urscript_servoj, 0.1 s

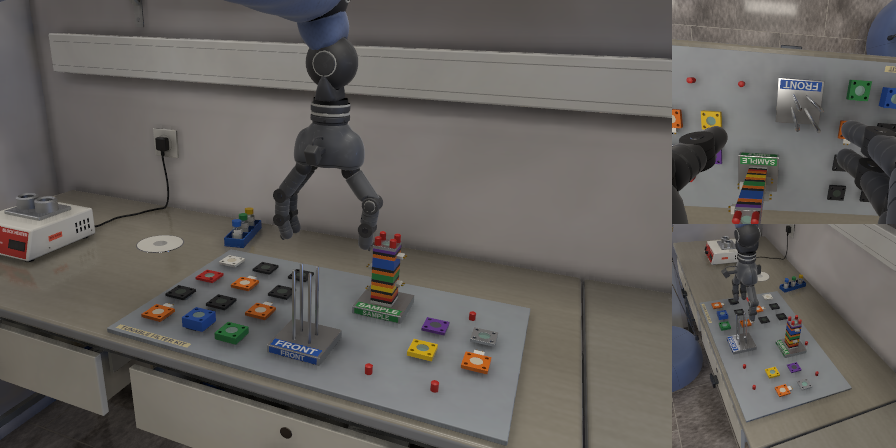R joints 140 68 -143 105 -81 15 5, 645 -613 234, -1 1 -100, -42 91 1, 109, tips 0 -67 177, 15 65 178, -15 65 178. Torso joints 673. Base. Camera 77 -1228 552, 65 68 -34, 73 -68 2
servoj([2.4390, 1.1921, -2.4990, 1.8284, -1.4051, 0.2548, 0.0816])
rq_move(72)
set_thumb([0.000, -0.067, 0.177])
set_index([0.015, 0.065, 0.178])
set_middle([-0.015, 0.065, 0.178])
set_torso([0.673])
set_base([0.000, 0.000, 0.0000])

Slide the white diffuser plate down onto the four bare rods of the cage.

servoj([2.4247, 1.1822, -2.4926, 1.8390, -1.3928, 0.2551, 0.0682])
rq_move(81)
set_thumb([0.000, -0.060, 0.177])
set_index([0.015, 0.061, 0.178])
set_middle([-0.015, 0.061, 0.178])
set_base([0.000, 0.000, -0.0003])
